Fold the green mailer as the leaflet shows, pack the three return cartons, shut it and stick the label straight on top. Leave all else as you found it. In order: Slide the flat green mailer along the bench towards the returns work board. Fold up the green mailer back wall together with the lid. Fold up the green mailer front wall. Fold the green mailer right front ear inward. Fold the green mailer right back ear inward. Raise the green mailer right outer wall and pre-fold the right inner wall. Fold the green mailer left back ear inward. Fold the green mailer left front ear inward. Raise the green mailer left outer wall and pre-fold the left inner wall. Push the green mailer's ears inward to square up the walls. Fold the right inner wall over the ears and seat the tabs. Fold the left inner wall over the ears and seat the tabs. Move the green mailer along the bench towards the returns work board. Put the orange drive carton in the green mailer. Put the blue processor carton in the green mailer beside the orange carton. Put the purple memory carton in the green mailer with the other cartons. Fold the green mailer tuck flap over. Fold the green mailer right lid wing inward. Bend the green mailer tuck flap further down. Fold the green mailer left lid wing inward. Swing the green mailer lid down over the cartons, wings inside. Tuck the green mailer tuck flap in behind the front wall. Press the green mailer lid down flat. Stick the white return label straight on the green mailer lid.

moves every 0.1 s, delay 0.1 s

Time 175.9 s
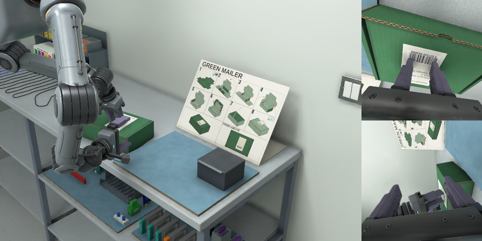C528 R455677566545503589498600497094e439608472 L439694611516595528414500550035e344630622

L499493500
L498480500500500500540
L494469502500500500540
L486465503500500500540
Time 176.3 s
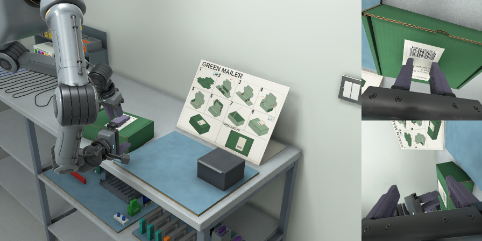C528 R455677566545504589498600497094e439608472 L438686611516595527414500551037e342631623

L477464504500500500540
L471465505500500500540
L470466506500500500528
L471468506e477503502
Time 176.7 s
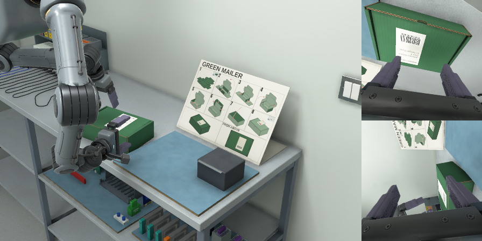C528 R455677566545504589498600497094e439608472 L426671614517595527414501551094e332632627

L475473504
L480479503
L489489502
L497497501
